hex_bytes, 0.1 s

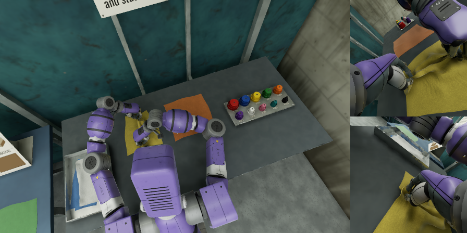R -248 975 359, 0 100 0, -95 0 -30, 0, tips 18 47 121, 24 62 124, 6 53 124, -10 43 55. L -300 956 508, 0 100 0, -95 0 -30, 0, tips 18 -45 121, 23 -59 124, 3 -46 123, -10 -43 56. Base. Camera 989, -7 88 47, 100 8 0

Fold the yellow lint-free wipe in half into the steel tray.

8037FE7F3800800800FFF8008008008008008008008008008008008008018067F5800800800FFF800800800800800800800800800800800800800800800
